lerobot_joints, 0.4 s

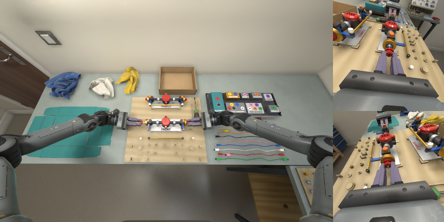R joints 63 52 -110 85 -5 44 -135, 455 -141 64, 0 93 -36, 100 0 0, 16. L joints 66 52 -115 82 0 49 -132, 456 164 63, -1 -94 -34, -100 1 0, 16. Torso joints 679. Base. Head 0 66. Camera 219 -1 769, 41 0 -91, 0 -100 0
{"right_j1.pos": 63.4, "right_j2.pos": 51.5, "right_j3.pos": -110.0, "right_j4.pos": 85.2, "right_j5.pos": -4.6, "right_j6.pos": 43.9, "right_j7.pos": -134.5, "right_grip.pos": 17, "left_j1.pos": 65.7, "left_j2.pos": 52.1, "left_j3.pos": -115.0, "left_j4.pos": 82.5, "left_j5.pos": 0.4, "left_j6.pos": 48.8, "left_j7.pos": -132.4, "left_grip.pos": 17, "t1.pos": 678.9, "forward.pos": 0.0, "left.pos": 0.0, "turn_left.pos": 0.0, "pan.pos": -0.1, "tilt.pos": 66.0}

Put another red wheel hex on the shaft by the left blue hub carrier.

{"right_j1.pos": 63.3, "right_j2.pos": 51.3, "right_j3.pos": -109.9, "right_j4.pos": 85.3, "right_j5.pos": -4.5, "right_j6.pos": 43.7, "right_j7.pos": -134.5, "right_grip.pos": 0, "left_j1.pos": 66.2, "left_j2.pos": 51.9, "left_j3.pos": -115.2, "left_j4.pos": 83.0, "left_j5.pos": -0.1, "left_j6.pos": 47.8, "left_j7.pos": -132.3, "left_grip.pos": 0, "t1.pos": 678.9, "forward.pos": 0.0, "left.pos": -0.1, "turn_left.pos": 0.0, "pan.pos": -0.2, "tilt.pos": 66.0}
